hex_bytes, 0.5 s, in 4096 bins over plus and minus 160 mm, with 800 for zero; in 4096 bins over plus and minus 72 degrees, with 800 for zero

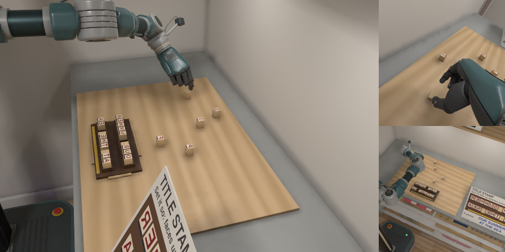R -3 569 1052, 27 95 17, 54 -1 -84, 21, tips 15 22 124, 15 71 126, 6 44 74, -10 40 66, -22 39 59. Base. Camera 643, 1 58 82, 100 -1 0

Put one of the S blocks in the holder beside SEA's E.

81A7D485180A81F7DEC83800800800800800800800800800800800800800800800800800800
